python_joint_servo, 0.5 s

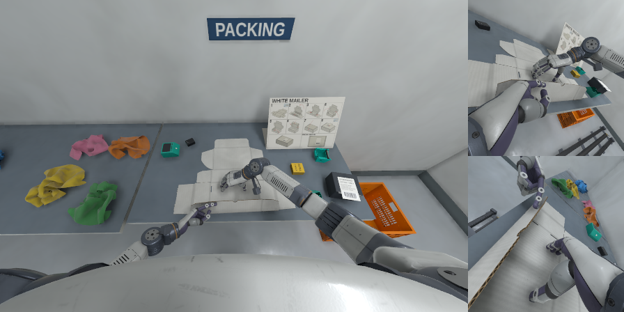R joints 29 17 -53 74 66 -59 -61, 470 -1 816, 1 2 -100, -1 100 2, 96, tips 16 -8 123, 21 106 124, 5 106 125, -12 106 122, -28 104 102. L joints -23 39 -28 103 117 -22 -26, 299 92 864, -11 -91 -40, -99 8 9, 0, tips 33 -78 95, 31 -118 118, 5 -40 64, -10 -38 59, -22 -37 54. Torso joints 853. Base. Head 0 53. Camera 123 0 1556, 60 0 -80, 0 -100 0
right.servo_j([0.508, 0.292, -0.919, 1.288, 1.146, -1.029, -1.062])
right.gripper.move(0.096)
right.move_thumb(0.016, -0.008, 0.123)
right.move_index(0.021, 0.106, 0.124)
right.move_middle(0.005, 0.106, 0.125)
right.move_ring(-0.012, 0.106, 0.122)
right.move_little(-0.028, 0.104, 0.102)
left.servo_j([-0.406, 0.674, -0.481, 1.792, 2.048, -0.380, -0.460])
left.gripper.move(0.000)
left.move_thumb(0.033, -0.078, 0.095)
left.move_index(0.031, -0.118, 0.118)
left.move_middle(0.005, -0.040, 0.064)
left.move_ring(-0.010, -0.038, 0.059)
left.move_little(-0.022, -0.037, 0.054)
torso.move(0.853)
base.move(0.000, 0.000, 0.000)
head.move(-0.002, 0.924)

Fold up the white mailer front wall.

right.servo_j([0.510, 0.288, -0.928, 1.277, 1.134, -1.035, -1.056])
right.move_thumb(0.015, -0.011, 0.123)
right.move_middle(0.006, 0.103, 0.126)
right.move_ring(-0.012, 0.107, 0.122)
left.servo_j([-0.537, 0.744, -0.382, 1.897, 1.974, -0.435, -0.687])
left.move_index(0.028, -0.115, 0.119)
left.move_ring(-0.010, -0.037, 0.059)
head.move(-0.005, 0.924)
